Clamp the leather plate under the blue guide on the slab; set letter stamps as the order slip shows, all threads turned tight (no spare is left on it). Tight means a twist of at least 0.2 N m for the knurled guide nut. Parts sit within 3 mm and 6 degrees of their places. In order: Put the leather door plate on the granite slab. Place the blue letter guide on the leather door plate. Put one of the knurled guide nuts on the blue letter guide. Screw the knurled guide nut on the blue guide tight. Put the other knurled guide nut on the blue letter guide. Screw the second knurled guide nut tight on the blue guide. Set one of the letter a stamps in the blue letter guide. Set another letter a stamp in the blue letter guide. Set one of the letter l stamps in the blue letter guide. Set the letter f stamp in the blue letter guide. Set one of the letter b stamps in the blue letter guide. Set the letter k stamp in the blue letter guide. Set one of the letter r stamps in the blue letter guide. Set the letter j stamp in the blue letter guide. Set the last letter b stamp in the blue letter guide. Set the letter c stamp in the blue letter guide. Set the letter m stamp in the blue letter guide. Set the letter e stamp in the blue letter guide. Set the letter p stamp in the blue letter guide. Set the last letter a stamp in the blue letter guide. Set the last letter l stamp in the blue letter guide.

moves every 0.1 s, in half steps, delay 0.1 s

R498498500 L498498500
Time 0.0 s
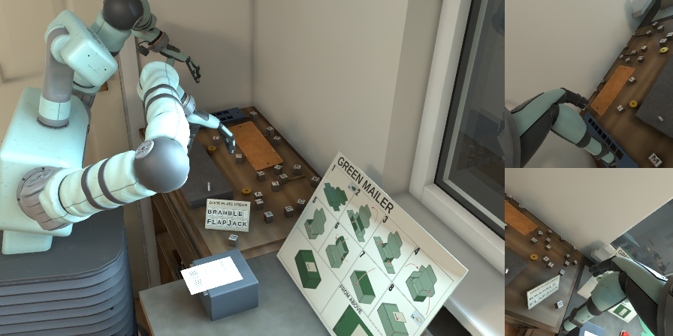C533 R475670526500600500599500517081t513490603i518589604m503590605e462629448 L446679640500600500401500483081t513510603i518411604m503410605e425605574

R496492499 L496492499e509504497
R494478499500500498500e490478498 L496480499500500498500e515500494
R494464499e482458497 L494464499e507482495
R494454499e478448497 L492454499e496464499
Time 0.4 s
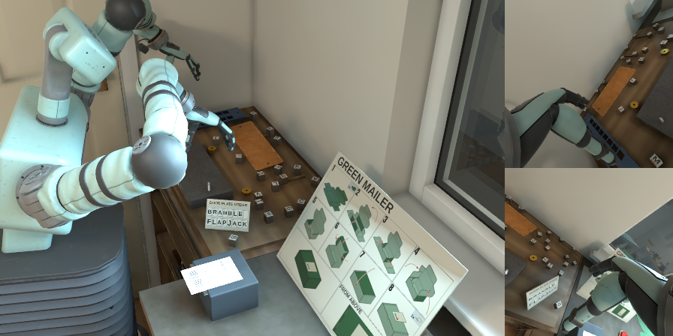C533 R475667526501600500598499517081t513490603i518589604m503590605e461627447 L446677640500600500402500483081t513510603i518411604m503410605e426605573

R492446499e478444499 L494446499e488456498
R496446499e478446499 L498446500e488456498
R500450500e482450499 L500452500e490458500
R502458500e484454499 L500456500e491458503
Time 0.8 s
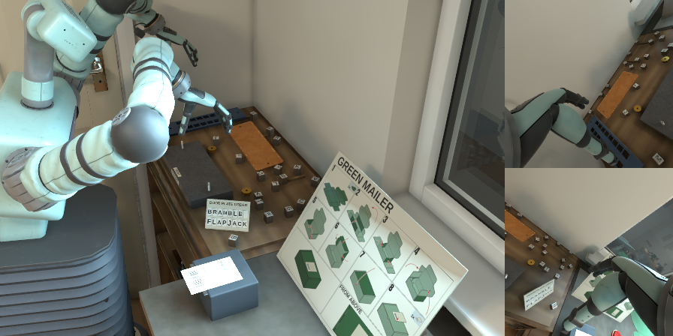C533 R474655526501600500599499517081t513490603i518589604m503590605e456614447 L445665640501600500402501483081t513510603i518411604m503410605e423595572

R500460500e486456500 L500458500e491458503
R498458500e486456500 L498460500e491460503
R498458500e488458500 L498460500e490460502
R498460500e488460500 L498460500e487456504
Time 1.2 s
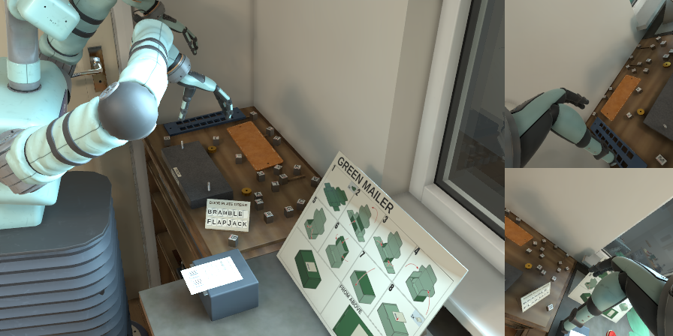C533 R474646526500600500599500517081t513490603i518589604m503590605e452604446 L445656640501600500402501483081t513510603i518411604m503410605e420585573

R498462500e488458500 L498460500e487456504
R500462500e488458502 L500460500e491460505
R500460500e490460502 L500460500e495464503
R500462500e490460500 L500462500e497464504
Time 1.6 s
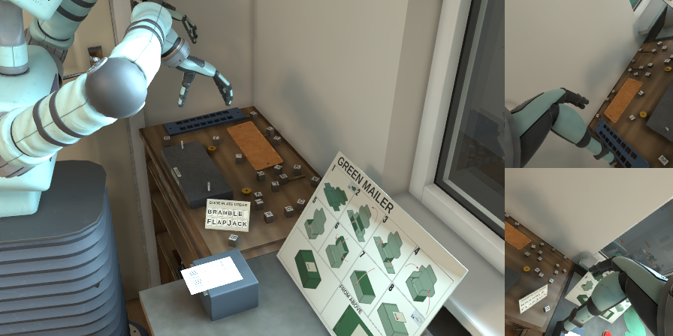C533 R475638526500600500599500517081t513490603i518589604m503590605e449594446 L446648640501600500401501483081t513510603i518411604m503410605e417576573

R500470500e491460503 L500470500e499466506
R500480500e496470501 L500480500e503474507
R500492500500500502500e500488502 L500492500500500500500e504490503
hold
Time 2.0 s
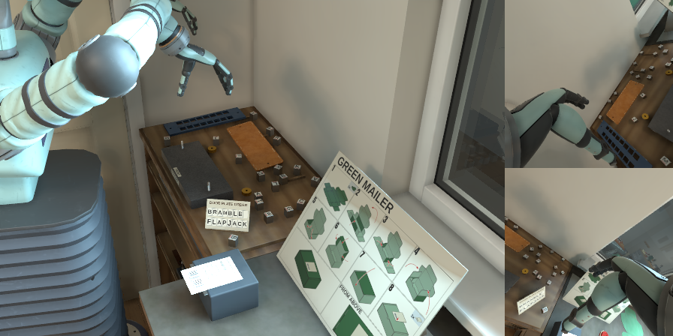C533 R475633526500600500599500517081t513490603i518589604m503590605e447585447 L446642640501600500401501483081t513510603i518411604m503410605e417568574

R500498500
L498494500500500500500
L496494499
hold
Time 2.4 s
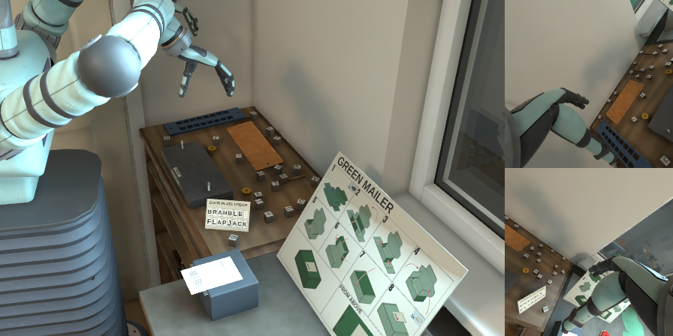C533 R475634526499600500599501517081t513490603i518589604m503590605e447585447 L446643640500600500401500483081t513510603i518411604m503410605e417568574

R496502501504500501500
R496516510513502508500
R495534517523506520500e514528490
R492552523536510530500e517542482
